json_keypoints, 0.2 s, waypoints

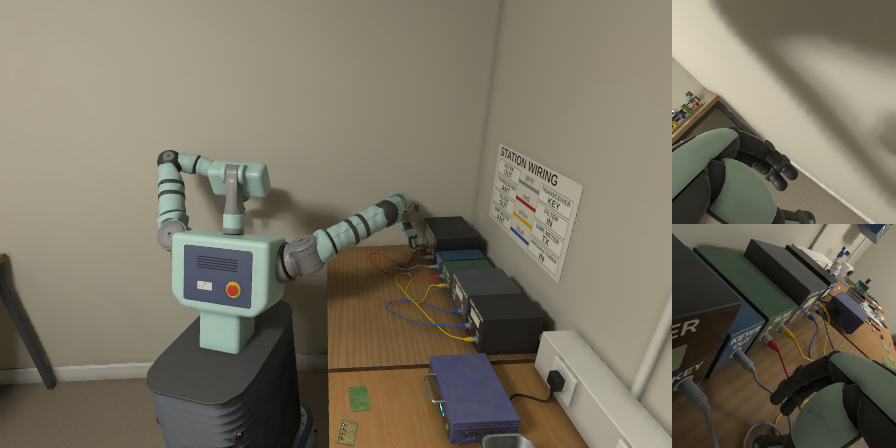R 557 -529 92, 7 -15 -99, -91 -42 0, 28, tips 13 19 104, 20 59 106, 5 59 105. L 441 181 222, 17 0 -98, 0 -100 0, 28, tips 13 -19 105, 20 -59 105, 5 -60 105. Base. Camera -792 -607 822, 87 26 -42, 27 -96 -4
{"right": {"points": [548.2, -510.7, 210.4, 578.2, -518.9, 92.1, 534.8, -539.0, 92.2], "thumb": [13.0, 18.7, 104.2], "index": [19.5, 59.1, 105.7], "middle": [5.2, 59.1, 105.3]}, "left": {"points": [420.2, 180.5, 340.3, 441.2, 156.8, 222.1, 441.2, 204.9, 222.2], "thumb": [12.6, -18.8, 104.8], "index": [20.1, -59.5, 105.4], "middle": [5.3, -59.7, 105.0]}, "base": [0.0, 0.0, 0.000]}

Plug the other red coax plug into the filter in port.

{"right": {"points": [568.6, -494.0, 210.2, 599.8, -502.2, 92.2, 557.0, -523.8, 92.1], "thumb": [13.4, 18.6, 104.3], "index": [19.6, 59.3, 105.8], "middle": [5.1, 59.3, 105.4]}, "left": {"points": [420.2, 180.5, 340.3, 441.1, 156.6, 222.1, 441.1, 204.9, 222.2], "thumb": [12.6, -19.1, 104.7], "index": [19.5, -59.0, 105.4], "middle": [4.7, -59.7, 105.2]}, "base": [0.0, 0.1, 0.000]}
